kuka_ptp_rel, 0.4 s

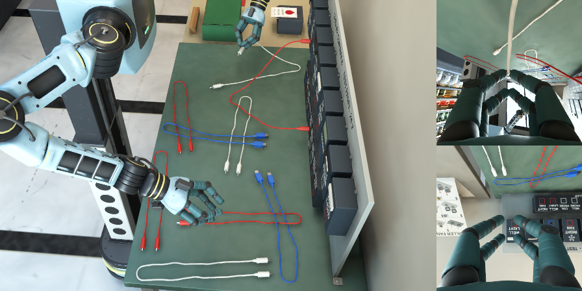R joints 69 123 -126 135 -63 -22 41, 331 -418 227, 85 0 -53, 0 100 0, 14, tips 19 -15 131, 19 15 131, -19 15 131, -19 -15 131. L joints 61 68 -96 71 -46 80 -39, 366 344 148, -31 -66 -68, 91 -42 0, 2, tips 18 7 131, 19 -11 131, -19 -7 130, -19 5 131. Torso joints 900. Base. Camera 395 -964 1112, -6 64 -76, 100 9 0

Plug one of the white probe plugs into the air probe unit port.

R: PTP_REL {A1 -0.04, A2 -0.09, A3 0.06, A4 -0.02, A5 0.17, A6 -0.04, A7 -0.10}
R: GRIP(13.9)
L: PTP_REL {A1 1.18, A2 10.06, A3 1.65, A4 12.24, A5 -0.81, A6 -16.64, A7 20.90}
L: GRIP(0.0)
L: SET_ring({ring_x 0.0, ring_y 1.2, ring_z 0.7})
